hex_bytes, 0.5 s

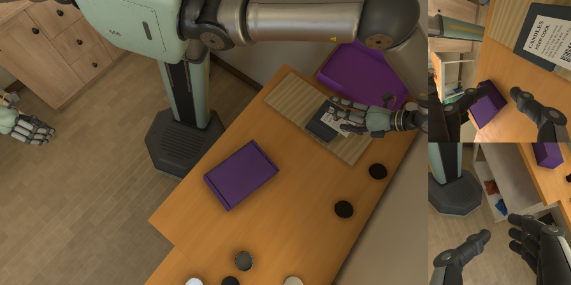R -553 771 339, 66 75 -6, 45 -45 -77, 25, tips 0 -22 145, 23 21 147, 0 21 147, -23 21 146. L 420 746 362, -59 74 32, 68 67 -29, 29, tips 0 24 145, 23 -97 134, 0 -22 146, -23 -101 131. Base. Camera 957, 0 93 36, 100 0 0

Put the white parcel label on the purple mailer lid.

800800800800800800CBE800800800800800800800800800800800800BD08B177E684990ACFC59800800800800800800800800800800800800800800800
